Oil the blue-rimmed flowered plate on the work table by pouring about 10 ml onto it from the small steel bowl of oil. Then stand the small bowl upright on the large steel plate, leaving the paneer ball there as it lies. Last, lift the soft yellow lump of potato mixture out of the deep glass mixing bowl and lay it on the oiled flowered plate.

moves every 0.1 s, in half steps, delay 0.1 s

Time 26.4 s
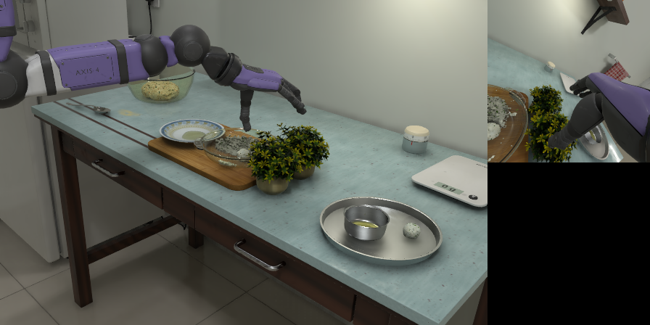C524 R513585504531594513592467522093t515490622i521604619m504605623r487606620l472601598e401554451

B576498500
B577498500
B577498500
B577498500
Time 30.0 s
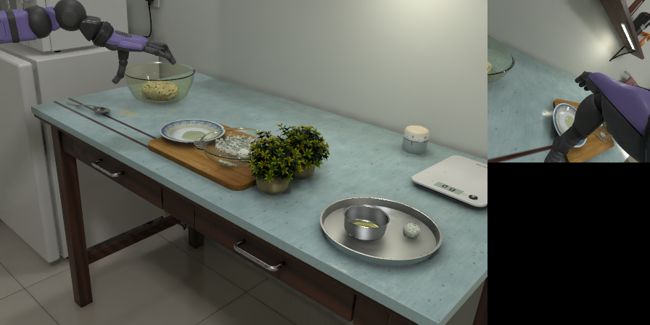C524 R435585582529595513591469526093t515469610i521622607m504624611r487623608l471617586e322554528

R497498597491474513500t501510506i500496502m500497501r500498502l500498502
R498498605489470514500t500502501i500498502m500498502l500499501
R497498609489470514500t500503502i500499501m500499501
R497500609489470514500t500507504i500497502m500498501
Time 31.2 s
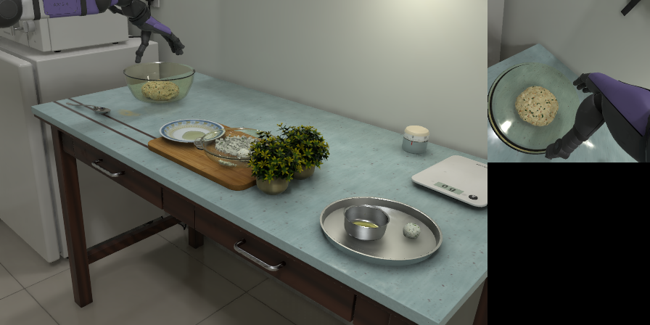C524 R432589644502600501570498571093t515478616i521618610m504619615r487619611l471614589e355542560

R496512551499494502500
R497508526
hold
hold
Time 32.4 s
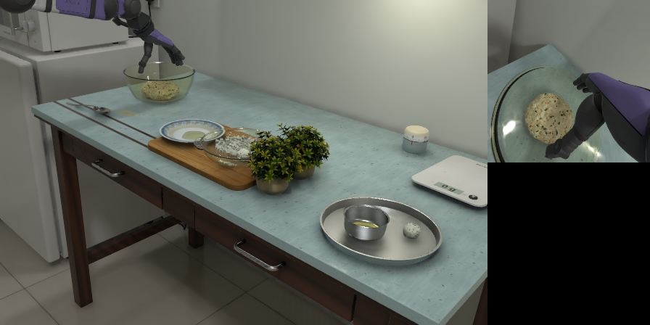C524 R431602654500600500566500575093t515478616i521618610m504619614r487619611l471614589e360535570

R498574501
R500552500500500500500
R500538500
R502530499
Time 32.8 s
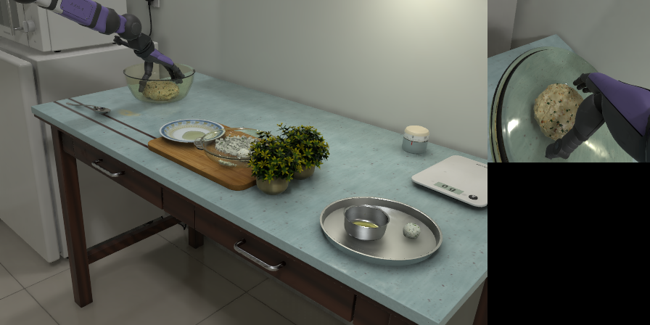C524 R431616654500600500566500575093t515478616i521618610m504619614r487619611l471614589e364530575

R500526500
R500514500
hold
hold
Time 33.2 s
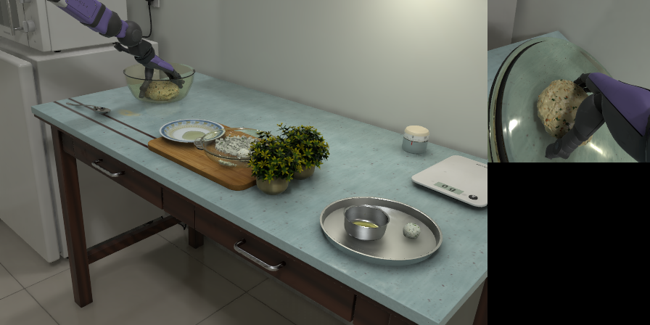C524 R431620654500600500566500575093t515478616i521618610m504619614r487619611l471614589e369523580

hold
hold
R500504500t499506503i500491506m500491506r500492506l501492506
R500506500500502500500t500512506i500488508m500488508r500488508l501489509
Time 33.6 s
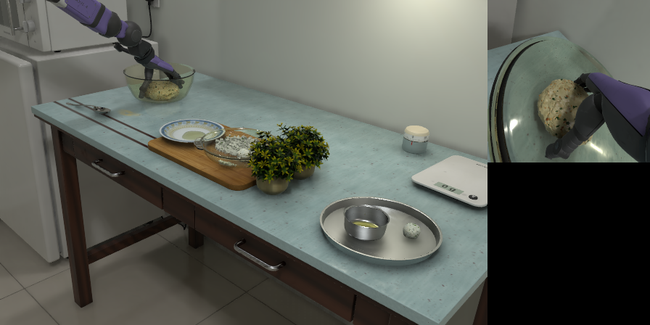C524 R431621654500600500566500575093t515478616i521617610m504618615r487619611l471614589e369523580

Rt500511506i500487508m500488507r500487507l500489508e514472519
Rt500506503i500485506m500487503r500485504l500490506
Rt500503501i500485505m500487501r500486502l500491505
Rt500504501i500498501m500488500
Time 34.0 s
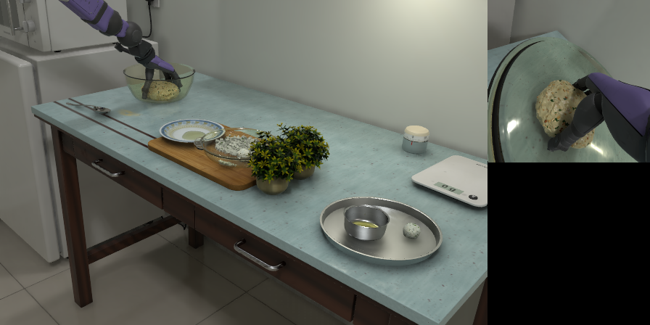C524 R431621655500600500567499574093t515486621i521604619m504603623r487602619l472599599e371519583

Rt500510501m500487500r500488500
Rt500514501m500487500r500488500
Rt500500501m500492501r500488500l500499501
Rt500508502i500492502m500496500r501498500l500496502
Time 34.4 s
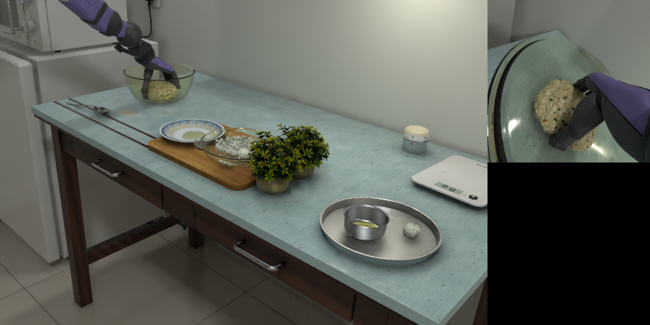C524 R431621654500600500567500574091t516493622i521605618m504593623r487592619l472595602e371519583

Rt500518502i500488504m500494500r501499500
Rt500528502i500486504m500492500
Rr500496501
Rt500522500i500489502m501492499l500498501
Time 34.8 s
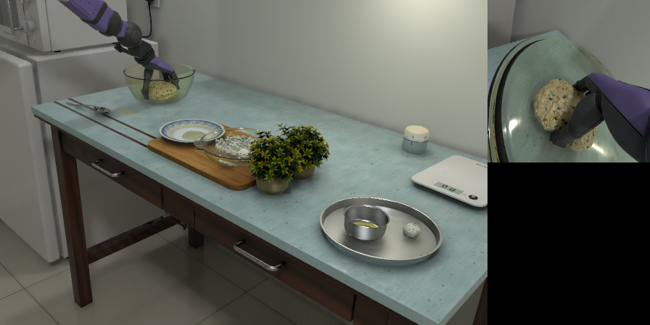C524 R431621655500600500567500574080t516498623i521597621m504590623r487592619l472591604e371519583

Rt500521500i500490502m501492499l500497501
Rt500520499i500490501m500491499r500498500l501497501
Rt500520499i500490502m500491500l501497501
Rt500521498i500488502m500489500l500495501
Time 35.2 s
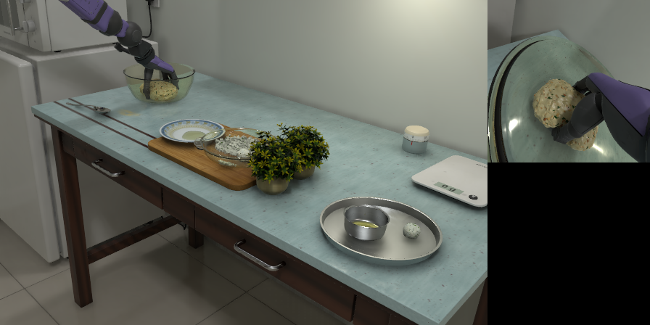C524 R431621654500600500567501574069t516504623i521591622m504586623r487590620l472588604e371519583

Rt500521497i500488501m500489499r500498500l500494502
R499502498t500520497i499488501r500498500
R500494500t500519497i499488500m500490498r500498500l501495501
R500480500t500519497i500489500m500490498r500498500l501494501
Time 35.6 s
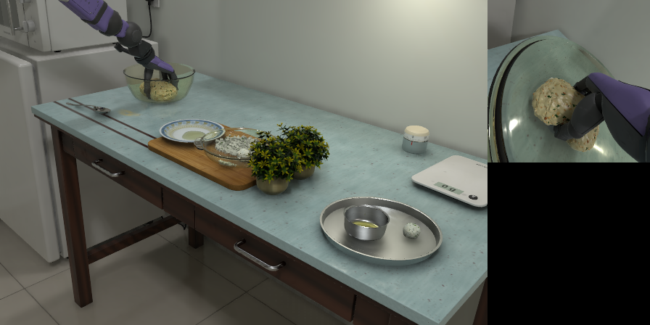C524 R431621654500600500567501574057t516511622i521586623m504581623r487588620l471584606e371519583

R499460498t500518497i500489500r500498500l501494501
R503440503t500518497i500489500m501490499r500498500l501494501
R506424505m501490499r500498500l501494501
R501414502t499517497i500489500r500498500
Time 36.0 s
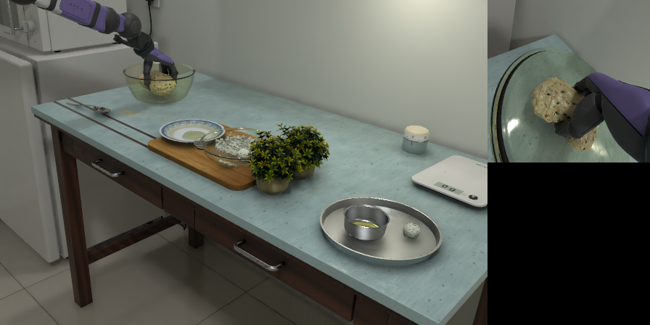C524 R431613654500600500567500574048t517516622i521581623m504576623r487585620l472580607e364530575

R502406501t499518496m500491498r500498500l501495501
R503408503i500490499m500491498r500497500l501495501
R502418501
R501426502t499517496i500490499m500492498r500497500l501495500
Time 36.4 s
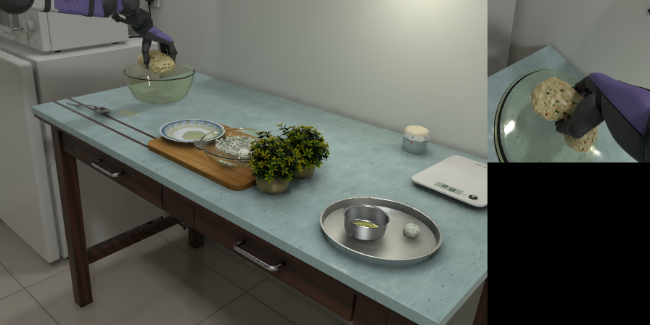C524 R431596654500600500567500574042t517519622i521578623m504573623r487583620l471577607e360536570

R501440502t499514497i500492499m500492498l501494500
R501456502t499510498i500494499m500493499l501494500
R502474501t498506499i500496500r500499500l501494500
Rt498505499i500497500
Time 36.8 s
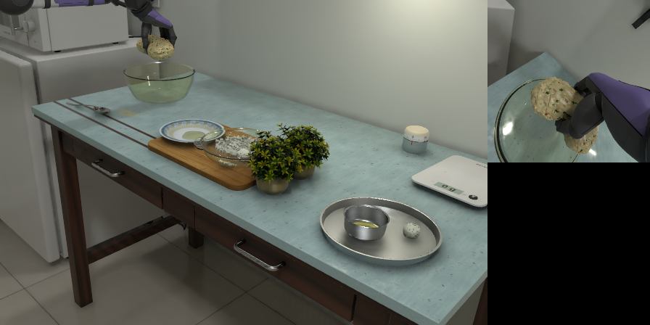C524 R431585654500600500567500574040t517518622i521576623m504570623r487580620l471573608e359536570

Rt498504499i500498500m501496499
Rt498505500
Rt498504500i500499500
hold
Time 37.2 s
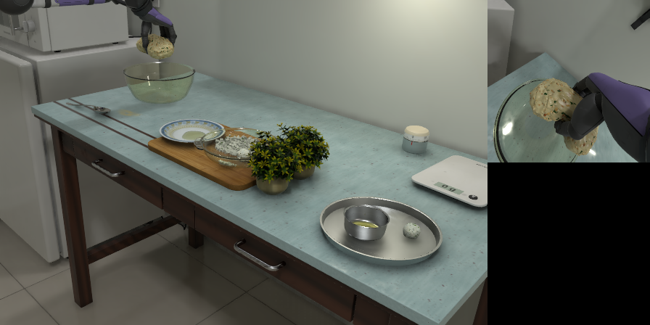C524 R431584654500600500567500574044t517514622i521577623m504570623r487580620l471571608e359536570

Rt498505499
Rt498505499i500499500
R500496500t498504499
R505488488
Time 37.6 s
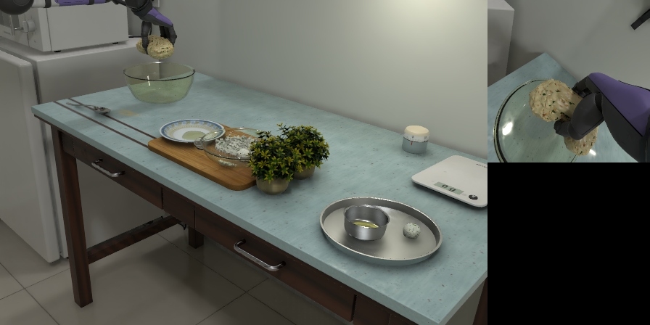C524 R431584654500600500567500574045t517513622i521577623m504570623r487580620l471571608e359536570

R512482471500502500500m500497499
R524484447500506500500
R531490428500508500500i500499500
R538494410500512500500
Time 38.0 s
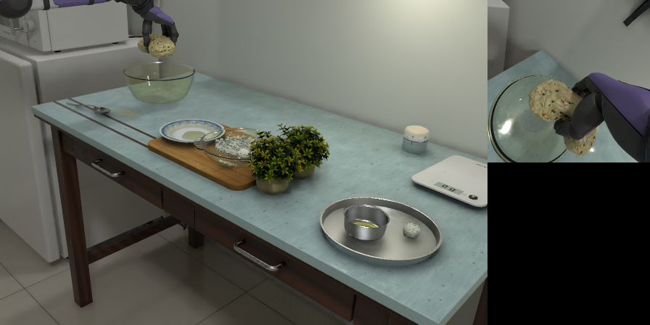C524 R434582647500600500569500572045t517513622i521577623m504570623r487580620l471571608e359538566

R543498400500514500500
R544498395500514500500
R546498395498514501500
R546500395498514501500
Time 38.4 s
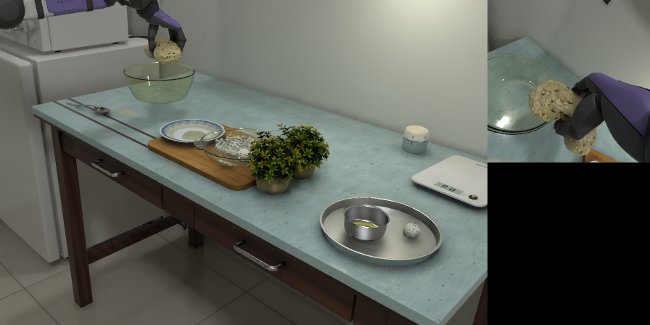C524 R442582627500600500575500566045t517513622i521577623m504570623r487580620l471571608e359542556

R547504397500514500500
R546508395500514500500
R546512395500514500500
R544516395498512501500
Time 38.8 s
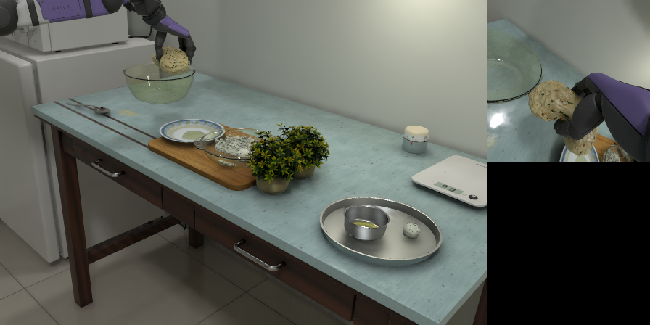C524 R451584605500600500581500558045t517513622i521577623m504570623r487580620l471571608e359544547

R545518397498512501500
R545522397500514500500
R545524397500514500500
R543528398500514500500
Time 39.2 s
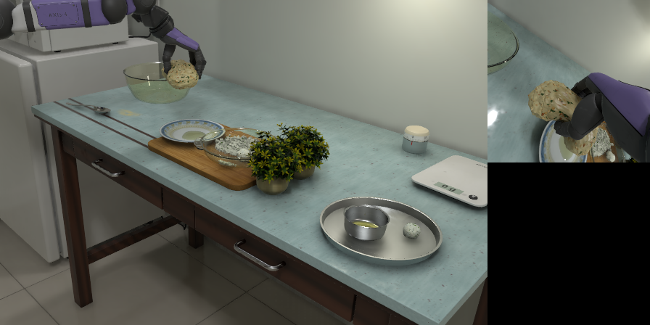C524 R460588584500600500586500550045t517513622i521577623m504570623r487580620l471571608e361545540

R543536404500512500500
R535554421500510500500
R526572440498508501500
R514578469
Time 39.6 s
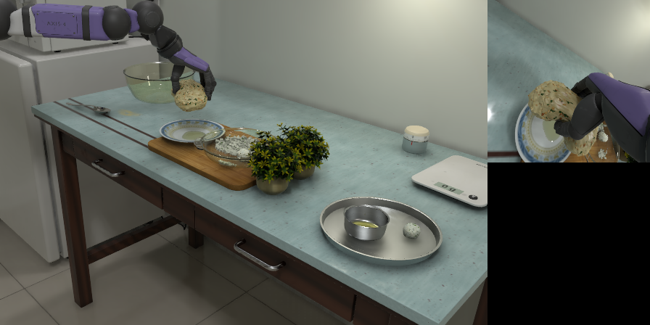C524 R468598566500600500590500543045t517513622i521577623m504570623r487580620l471571608e364544534

R504570486
R501550498
R500534500499502498500
R502522501
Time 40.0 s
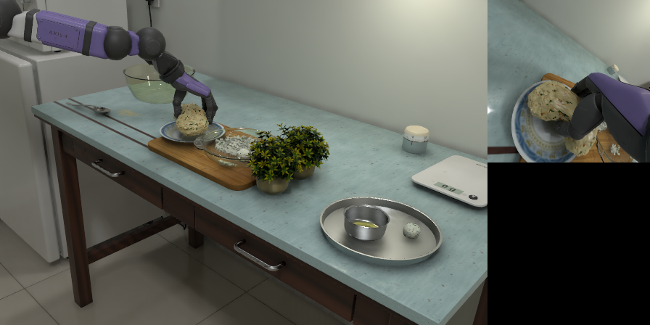C524 R469611563499600500591501542045t517513622i521577623m504570623r487580620l471571608e366543533

R501518502
R502510501
hold
hold
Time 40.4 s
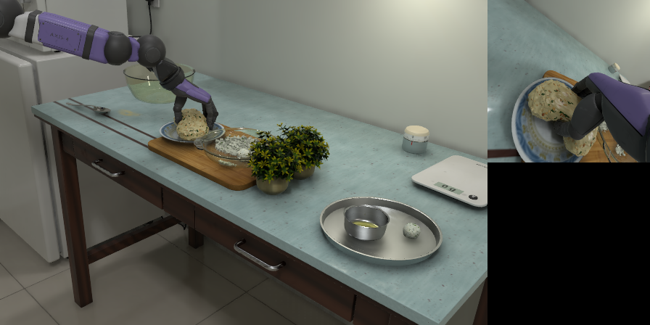C524 R469614563500600500591500542045t516514622i521577623m504570623r487580620l471570608e367543534

hold
hold
R500496500
Rt498498501i500505500m500504501r500505501l501504500
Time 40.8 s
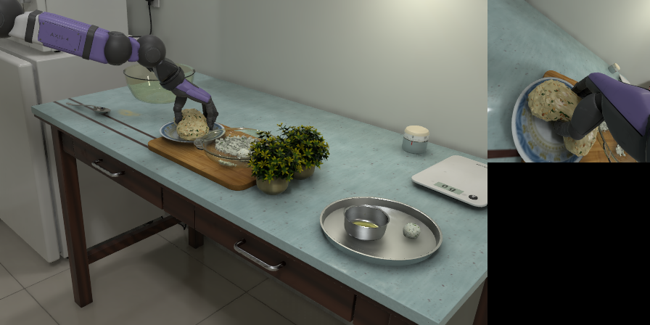C524 R469614563500600500591500542045t516514622i521577623m504570623r487580620l471570608e367543534

R500494500t498486500i501517498m500519501r500514501l500518497
Rt499481500i501525496m500533499r500525499l500527492
R500496500t500480498i500522495m500528498r500519498l499525491
R498498501t500487498m500518497l501515493
